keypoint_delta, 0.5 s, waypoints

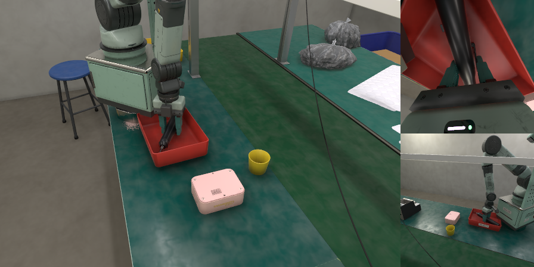R -99 586 794, 1 100 -3, 98 -2 -18, 43. Camera 628, 0 60 80, 100 0 0

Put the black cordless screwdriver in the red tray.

R499506501505500498496500500
